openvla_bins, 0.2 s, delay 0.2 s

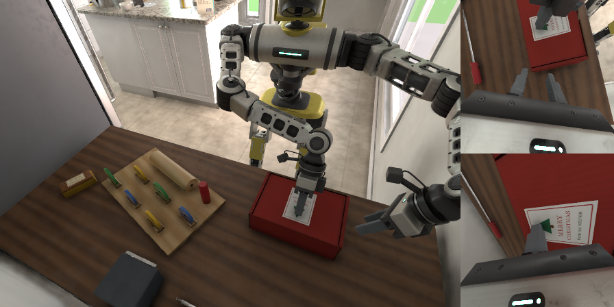R 196 162 692, -15 93 34, 41 -25 88, 0. L 317 164 564, -41 47 78, 74 -32 59, 38. Base. Camera 1519, -6 -70 -71

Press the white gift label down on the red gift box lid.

136 93 121 128 128 128 93 128 128 128 128 128 128 88 128 128 128
